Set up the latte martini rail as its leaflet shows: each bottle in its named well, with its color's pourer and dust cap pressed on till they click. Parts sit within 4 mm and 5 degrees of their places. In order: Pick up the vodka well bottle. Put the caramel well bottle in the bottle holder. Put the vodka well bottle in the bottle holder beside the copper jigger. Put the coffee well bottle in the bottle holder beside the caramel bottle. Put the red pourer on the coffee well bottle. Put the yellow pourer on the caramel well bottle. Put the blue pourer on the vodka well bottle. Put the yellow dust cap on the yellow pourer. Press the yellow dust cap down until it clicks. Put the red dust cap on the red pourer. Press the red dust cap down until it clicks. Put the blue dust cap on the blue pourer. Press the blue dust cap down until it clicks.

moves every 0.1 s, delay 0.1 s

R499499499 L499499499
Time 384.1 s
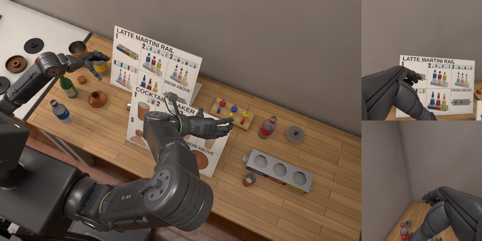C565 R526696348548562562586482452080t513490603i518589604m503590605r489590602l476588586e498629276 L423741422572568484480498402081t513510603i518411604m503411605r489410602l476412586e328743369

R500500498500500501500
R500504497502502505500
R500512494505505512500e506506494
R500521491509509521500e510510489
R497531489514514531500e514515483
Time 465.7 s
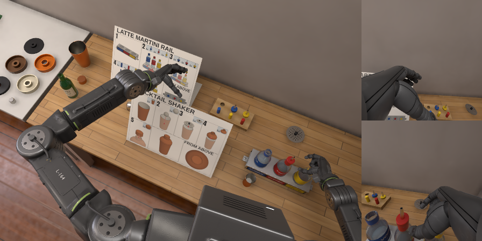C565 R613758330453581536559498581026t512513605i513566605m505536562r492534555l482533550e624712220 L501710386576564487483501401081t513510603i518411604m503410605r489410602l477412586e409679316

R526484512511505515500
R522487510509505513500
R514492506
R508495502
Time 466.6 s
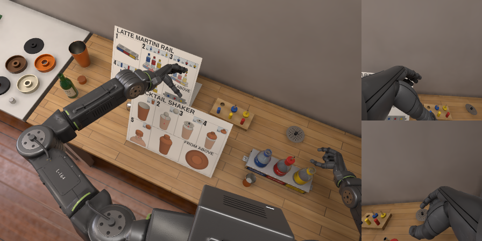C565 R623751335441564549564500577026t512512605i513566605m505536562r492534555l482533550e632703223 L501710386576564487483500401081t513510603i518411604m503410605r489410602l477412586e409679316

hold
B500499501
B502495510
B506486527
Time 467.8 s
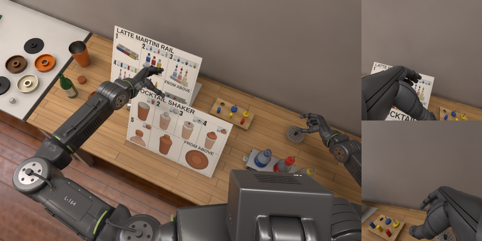C565 R614752368430564532542500591026t512512605i513566605m505536562r492534555l482533550e651703261 L483710386576564507509500400081t513510603i518411604m503410605r489410602l477412586e411679294

B503484530
B504474549
B506468560
B507466563
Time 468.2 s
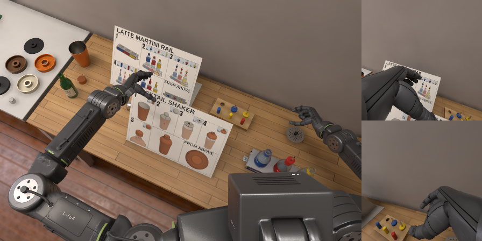C565 R606751376428564525533499595026t512512605i513566605m505536562r492534555l482533550e655703272 L474710381576564515519501402081t513510603i518411604m503410605r489410602l477412586e414679286

B506468559
B504474548
B503484531
hold
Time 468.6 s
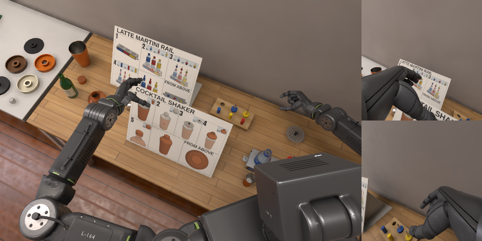C565 R599752391424564514518500598026t512512605i513566605m505536562r492534555l482533550e661703296 L468710376572564526534500406081t513510603i518411604m503410605r489410602l477412586e421679270

hold
hold
hold
hold
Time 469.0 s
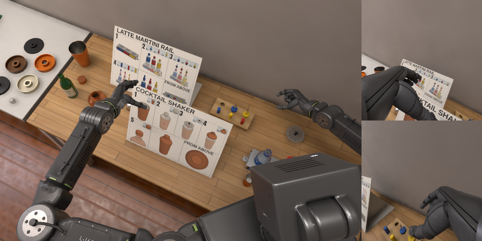C565 R597751391424564513517499599026t512512605i513566605m505536562r492534555l482533550e661703299 L465710374572564527535500406081t513510603i518411604m503410605r489410602l477412586e422679268

hold
hold
hold
hold
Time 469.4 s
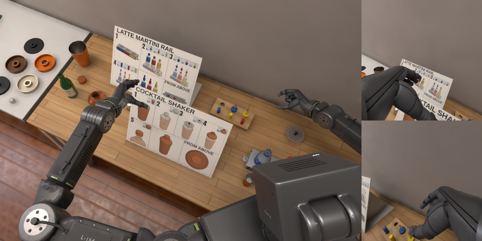C565 R597752391424564513517500599026t512512605i513566605m505536562r492534555l482533550e661703299 L466710375572564527535500406081t513510603i518411604m503410605r489410602l477412586e422679268

R497506501500498500500
R495516504500496499500
R493528508500493499500e497489534
R494539512500492497500e488506531
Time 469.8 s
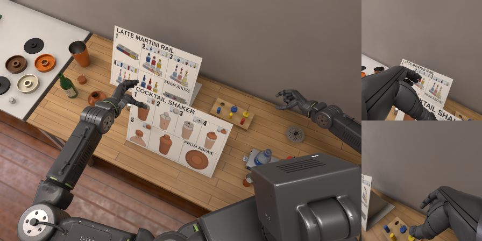C565 R596754392424564511514500599026t512512605i513566605m505536562r492534555l482533550e661702301 L466710374572564527535501406081t513510603i518411604m503410605r489410602l477412586e422679268

R494549516500490496500e472536519
R491557518500488495500e455560510
R486561518500486496500e443566512
R483563517500485496500e437557521
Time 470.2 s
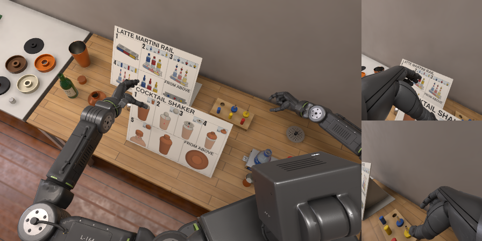C565 R594770397426567503503500600026t512512605i513566605m505536562r492534555l482533550e655710308 L466710375572564527535500406081t513510603i518411604m503410605r489410602l477412586e422679268

R483560516500486497500e437543529
R484555515500487497500
R487544512501489497500
R490533508501492497500
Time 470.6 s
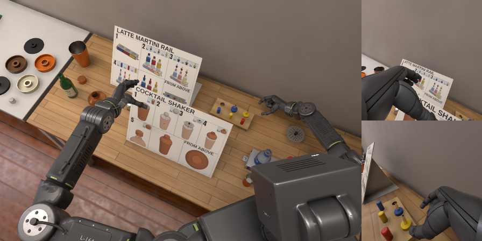C565 R589788402428569491488500599026t512512605i513566605m505536562r492534555l482533550e635726315 L466710375572564527535500406081t513510603i518411604m503410605r489410602l477412586e422679268

R494520504
R497510501500498498500
hold
hold
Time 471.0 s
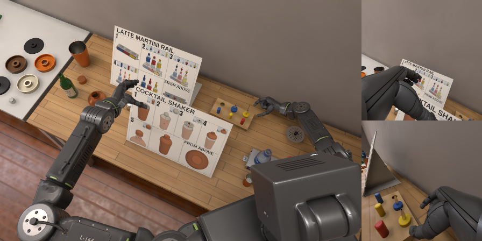C565 R587795404430570488483500598026t512512605i513566605m505536562r492534555l482533550e625728322 L466710375572564527535500406081t513510603i518411604m503410605r489410602l477412586e422679268

hold
hold
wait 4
R495503498500500502500
R489507498500500503500
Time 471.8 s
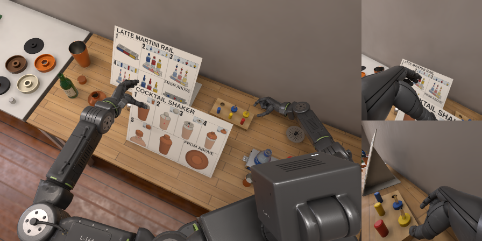C565 R587795404431571488483500598026t512512605i513566605m505536562r492534555l482533550e625728323 L466710374572564527535500406081t513510603i518411604m503410605r489410602l477412586e422679268

R483512497499500504500
R480513496
R481513495499500502500
R483511496
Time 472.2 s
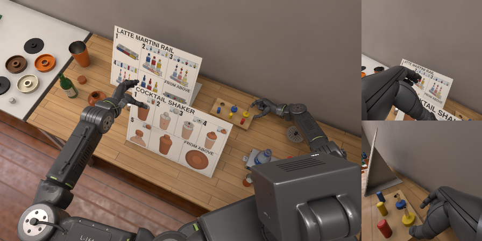C565 R583798403428568487483500598026t512512605i513566605m505536562r492534555l482533550e620729324 L466710375572564527535500406081t513510603i518411604m503410605r489410602l477412586e422679268

R485510496500500501500
R487508496
R490505497
hold
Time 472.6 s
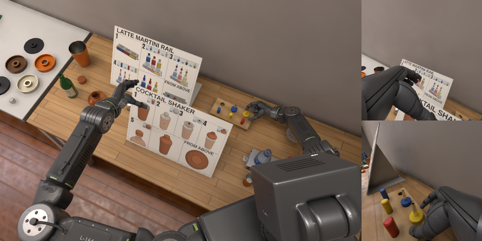C565 R578802402427567487483500598026t512512605i513566605m505536562r492534555l482533550e615730325 L466710374572564527535500406081t513510603i518411604m503410605r489410602l477412586e422679268

hold
hold
Rt500503500i500497500
Rt500505500i500495500
Rt500506500i500495500
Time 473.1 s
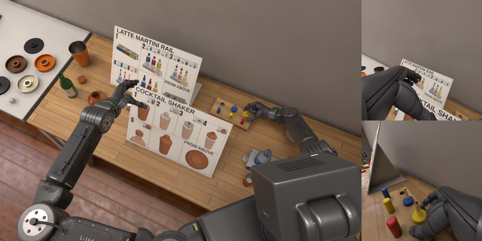C565 R576803402427567487483500598025t512513605i513566605m505536562r492534555l482533550e614730326 L466710374572564527535500406081t513510603i518411604m503410605r489410602l477412586e422679268

Rt500505500i500495500
Rt500505500i500495500
Rt500505500i500495500
Rt500505500i500499500
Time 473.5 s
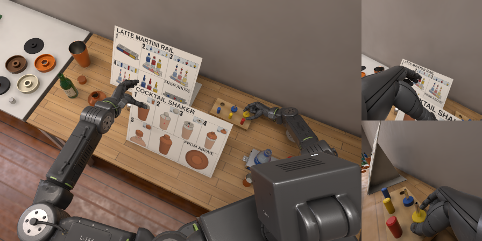C565 R576803402427567487483500598016t512519605i513560606m505536562r492534555l482533550e614730326 L466710375572564527535500406081t513510603i518411604m503410605r489410602l477412586e422679268

Rt500503499i500496499
Rt501507498i501492498m500500499r500500499l501500499
Rt501510497i502487497m500500497r500500497l501500498
hold
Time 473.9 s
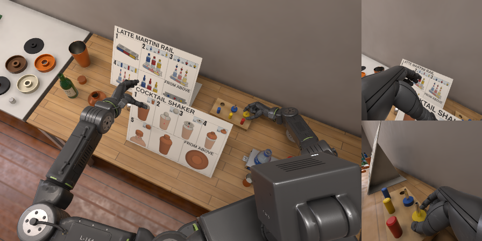C565 R576803402427567487483500598014t513521605i513559605m505536562r492534555l482533550e614730326 L466710374572564527535500406081t513510603i518411604m503410605r489410602l477412586e422679268

Ri501488497m500500497l501500498
Rm500500497r500500498l501500498
Rt501510497r500500498
Rm500500497r500500498l500500498
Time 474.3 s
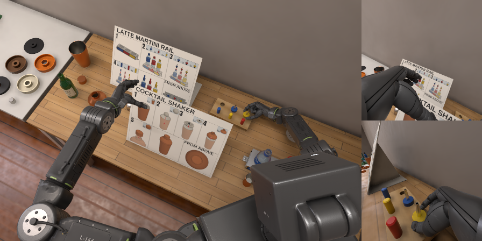C565 R576803402427567487483500598013t513521604i513558605m505536558r492534552l483533547e614730326 L466710375572564527535500406081t513510603i518411604m503410605r489410602l477412586e422679268

hold
Rm500500497r500500498l500500498
R501498499
R501491499
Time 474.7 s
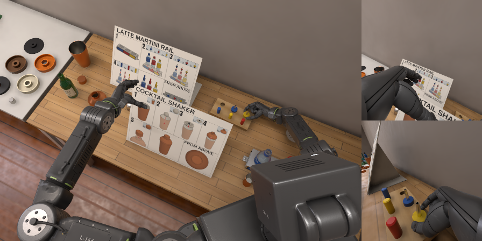C565 R576803402427567487483500598013t513521604i513558605m505536555r492534550l482533545e614730326 L466710375572564527535500406081t513510603i518411604m503410605r489410602l477412586e422679268

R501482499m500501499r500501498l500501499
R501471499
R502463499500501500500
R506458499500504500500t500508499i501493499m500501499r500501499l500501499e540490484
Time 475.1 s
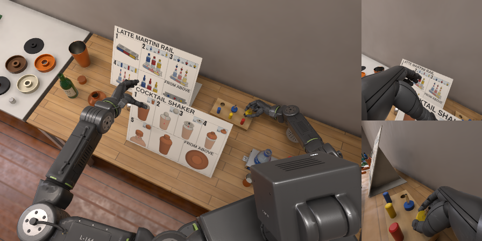C565 R577798402428568487483500598009t513524603i513554604m505537553r492534548l482534543e618731323 L466710375572564527535500406081t513510603i518411604m503410605r489410602l477412586e422679268

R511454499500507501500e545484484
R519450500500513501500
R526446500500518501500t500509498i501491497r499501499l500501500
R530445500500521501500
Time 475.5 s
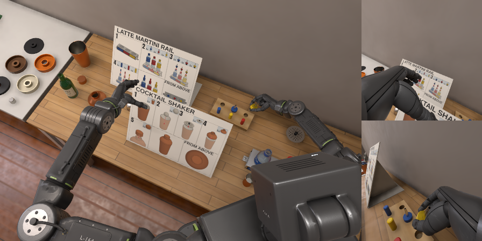C565 R581784403427568494492501600008t513525604i513554605m505538552r492535547l482535543e632726317 L466710375572564527535500406081t513510603i518411604m503410605r489410602l477412586e422679268

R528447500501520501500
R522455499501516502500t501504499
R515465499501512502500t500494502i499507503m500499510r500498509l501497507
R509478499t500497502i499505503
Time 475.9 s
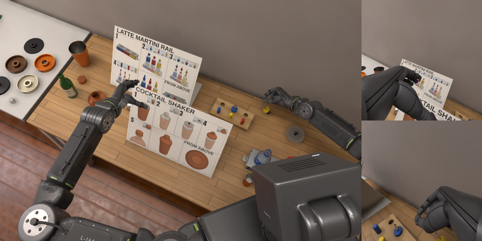C565 R590768404428568509512500599000t513533602i514546602m505538552r491536547l482535543e649713315 L466710374572564527535501406081t513510603i518411604m503410605r489410602l477412586e422679268

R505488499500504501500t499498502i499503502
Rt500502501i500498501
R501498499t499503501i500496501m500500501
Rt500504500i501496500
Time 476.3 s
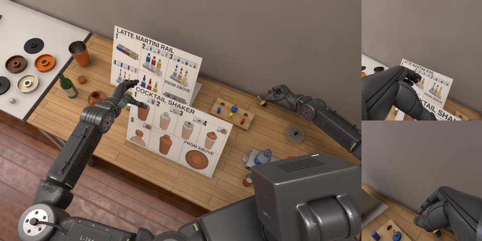C565 R591764404427568512517500599000t513531604i513550605m505537562r491534555l482532550e652712312 L466710375572564527535500406081t513510603i518411604m503410605r489410602l477412586e422679268

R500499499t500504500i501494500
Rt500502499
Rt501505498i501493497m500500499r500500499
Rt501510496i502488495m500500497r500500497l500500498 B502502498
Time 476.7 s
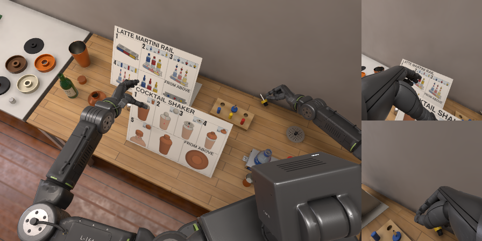C565 R591764404427567512517500599000t513534604i514545606m505537562r491534555l482532550e652712312 L466710375572564527535500406081t513510603i518411604m503410605r489410602l477412586e422679268

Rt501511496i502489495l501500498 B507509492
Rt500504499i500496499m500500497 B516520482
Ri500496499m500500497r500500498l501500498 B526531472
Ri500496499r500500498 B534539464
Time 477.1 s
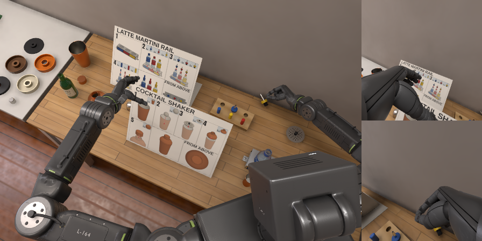C565 R591764404427567515520500598000t512535604i514544605m505537559r491534553l483532548e649712311 L466709379572564525532501405081t513510603i518411604m503410605r489410602l477412586e418679273

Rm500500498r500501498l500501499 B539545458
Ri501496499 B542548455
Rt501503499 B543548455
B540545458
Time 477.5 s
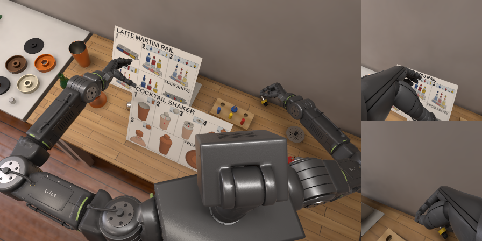C565 R585764408430568523532500595000t512535604i514544606m505537557r491534551l482533546e633712309 L456710398575564516520500402081t513510603i518411604m503410605r489410602l477412586e400679296

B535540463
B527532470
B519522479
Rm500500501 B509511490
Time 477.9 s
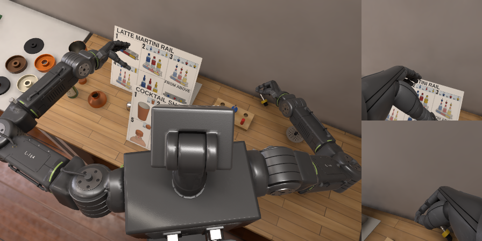C565 R581764412433568530541500591000t513534604i514544606m505537557r491535551l482533546e619712307 L452710415577564508510500401081t513510603i518411604m503410605r489410602l477412586e385679320

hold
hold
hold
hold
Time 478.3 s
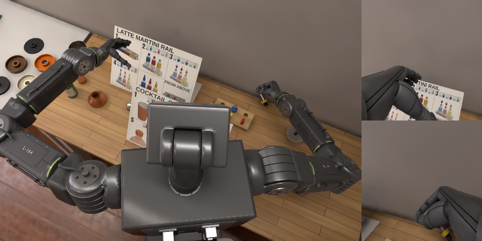C565 R582764412433567531542500591000t513534604i514544606m505537558r491535551l482533546e616711307 L453709415576564508509501400081t513510603i518411604m503410605r489410602l477412586e383679324

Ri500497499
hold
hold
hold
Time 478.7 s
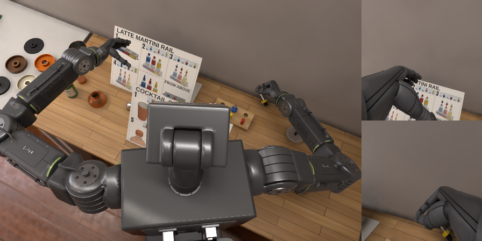C565 R581764412433568531542500591000t513534604i514544606m505537558r491535551l482533546e616712308 L453710416577564507509500400081t513510603i518411604m503410605r489410602l477412586e383679325

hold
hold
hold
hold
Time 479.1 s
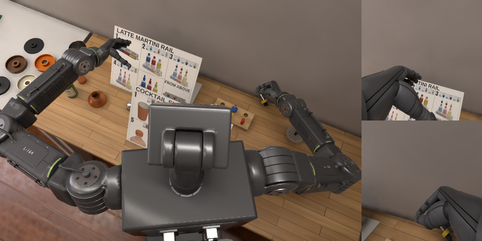C565 R582764412433567531542500591000t513534604i514544606m505537558r491535551l482533546e616712308 L453710416576564508509501400081t513510603i518411604m503410605r489410602l477412586e383679325

hold
R504505498499504498500t500502499i501498499
R509511497498508496500t500495500i500505500m500500502r500500502l500500501
R515520496497514493500t500487500i499514500m500500504r500499503l500500503
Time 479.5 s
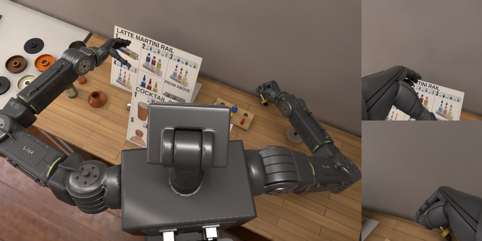C565 R582765412434568532543500590000t512534604i514544606m505537558r491535551l482533546e616712307 L453710416576564508509500400081t513510603i518411604m503410605r489410602l477412586e383679325

R519525496496518491500t500483500i498518500m500500504r500498503
R522529495495520489500i499514500m500500503r500499503l500499502
R524531494494522489500t500493500i499507500l500500501
R524532494494522489500l500500501
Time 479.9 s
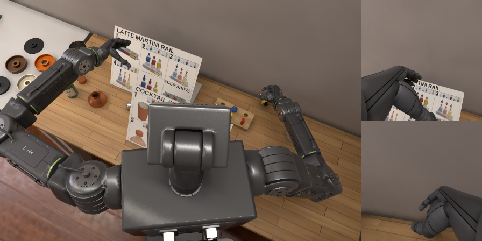C565 R588773412447575539558499581017t512518604i513561606m505537562r492533555l482533549e607723303 L453710416576564508509500400081t513510603i518411604m503410605r489410602l477412586e383679325

R524532495494522489500
R524531496495522488500
R523531496495522488500i500499500
R523531496495522488500
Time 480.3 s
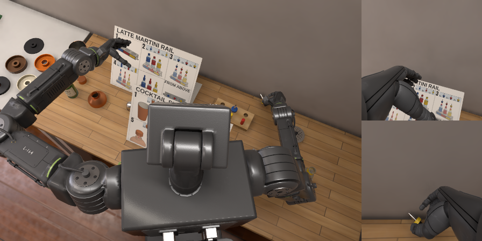C565 R596783411465583544575496566019t513517604i512562606m505537562r492533555l482533550e593733301 L453710416576564508510500400081t513510603i518411604m503410605r489410602l477412586e383679325

R521531496495521489500
R518528496495519490500
R515523496496515492500
R509514498497510494500
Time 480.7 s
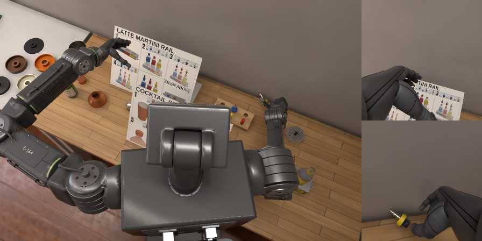C565 R604792410485588546587490549019t513517604i513561606m505537562r492533555l482533550e579740305 L453710416576564508510500400081t513510603i518411604m503410605r489410602l477412586e383679325

R505507499
R502502499499503498500
hold
hold
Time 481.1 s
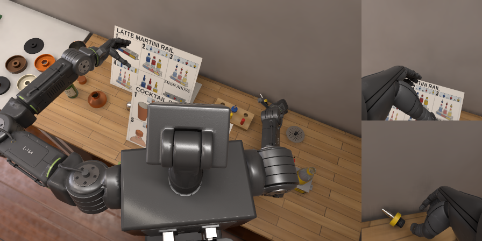C565 R606795410491589545589487543019t513517604i513561606m505537562r492533555l482533550e574741308 L453710416576564508509500400081t513510603i518411604m503410605r489410602l477412586e383679325

hold
R497507504
R495514508
R493521512
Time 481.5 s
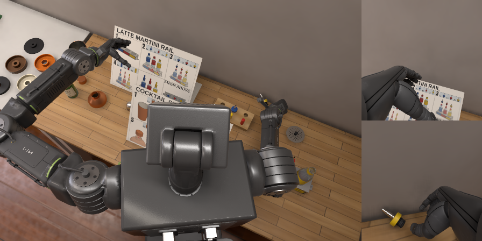C565 R605796410491589545589487543019t513517604i513561606m505537562r492533555l482533550e573741308 L453710416576564508510501400081t513510603i518411604m503410605r489410602l477412586e383679325

R492523514
R492522514501500501500
R493519512
R495517511
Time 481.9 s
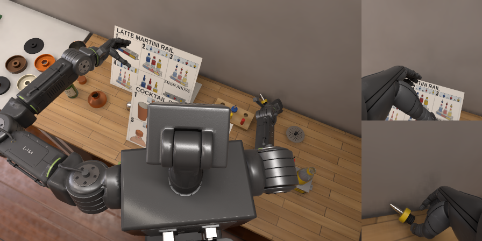C565 R603803415491589545589487543019t513517604i513561606m505537562r492533555l482533550e570740315 L453710416576564508510500400081t513510603i518411604m503410605r489410602l477412586e383679325

R496515509
R497511506
hold
hold
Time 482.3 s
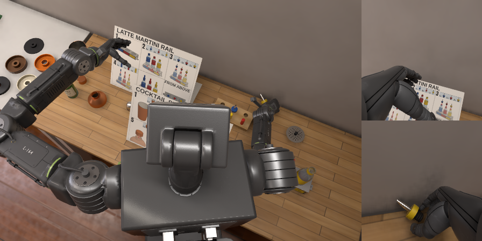C565 R602808418491589545590487543019t513517604i513561606m505537562r492533555l482533550e567739322 L453710416576564508510500400081t513510603i518411604m503410605r489410602l477412586e383679325

hold
R500499499
Rt500502501i500496500
Rt500504501i500494500
Rt500504500i500494500
Rt500506500i500494500
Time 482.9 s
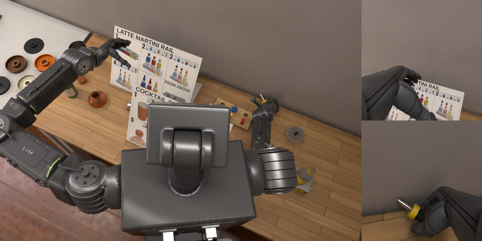C565 R601808418491589545590487543016t513519605i513558606m505537562r492533555l482533550e567739323 L453710416576564508509500400081t513510603i518411604m503410605r489410602l477412586e383679325

Rt500506500i501494500
Rt500505500i501493500
Rt500501499i500497499
Rt501506498i501493498m500500499r500501499l500500499
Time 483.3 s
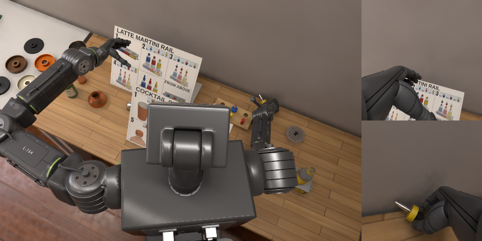C565 R601808418491589545590487543008t513524605i513553606m505537562r492533555l482533550e567739323 L453710416576564508509500400081t513510603i518411604m503410605r489410602l477412586e383679325

Rt501511497i501490496m500500497r500500498l500500498
Rt501512497i502490497r500500497l501500498
Rt501512497i502489497m500500497l501500498
Rm500500497r500500498l501501498
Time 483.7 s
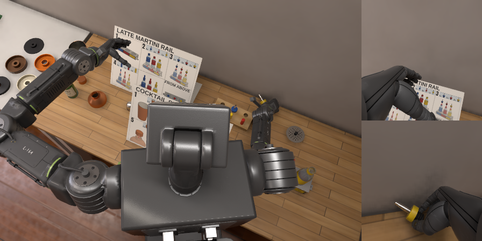C565 R601808418491589545590487543007t513524605i513551605m506537560r492533554l482533548e567739323 L453710416576564508509500400081t513510603i518411604m503410605r489410602l477412586e383679325

Ri501489496r500500498
Rm500500497r500500498l500500498
hold
Rm500500498r500500498l500500498
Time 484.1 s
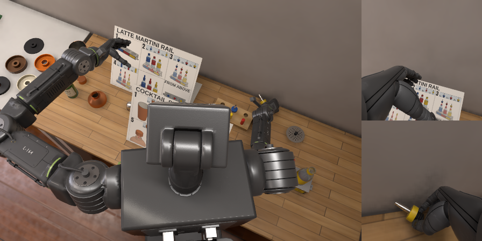C565 R601808418491589545590487543007t513524605i513551605m506537557r492533551l482534546e567739323 L453710416576564508509500400081t513510603i518411604m503410605r489410602l477412586e383679325

Rm500500498r500500498
R500498498
R500494496500498500500m500500498r500501498l500501498
R498490494500496500500
R497490494500490500500
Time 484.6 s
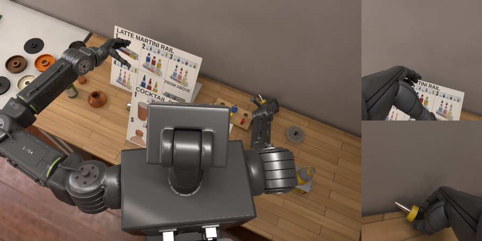C565 R601808418491589545589487543007t513524605i513551605m506537554r492533549l482534544e567739322 L453710416576564508509500400081t513510603i518411604m503410605r489410602l477412586e383679325

R495492495500484500500
R494496495500479500500m500501499r500501500
R494498496500476500500
R493499496500475501500
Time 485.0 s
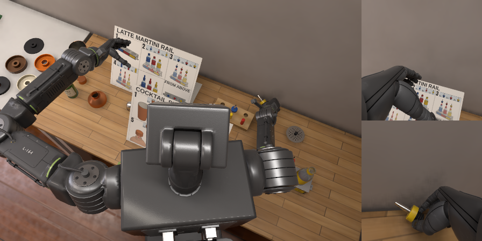C565 R600805416485589543583487555007t513524605i513551605m506537553r492534547l482535543e573739317 L453710416577564508509500400081t513510603i518411604m503410605r489410602l477412586e383679325

R494500496500475501500
R494500495500475501500i502490497r499501499
R495500494500476501500
R496502494500479501500
